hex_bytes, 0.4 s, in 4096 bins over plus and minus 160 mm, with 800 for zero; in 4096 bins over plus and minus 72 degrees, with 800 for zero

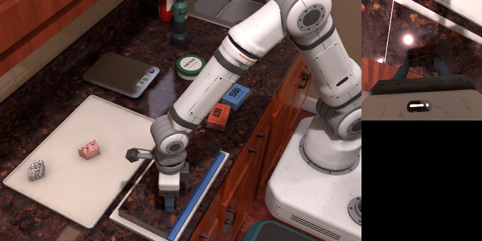R -8 942 659, 1 100 0, 2 0 100, 65. Camera 996, 1 71 70, 100 -2 0

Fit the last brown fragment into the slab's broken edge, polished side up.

8017FE8107FB801800453
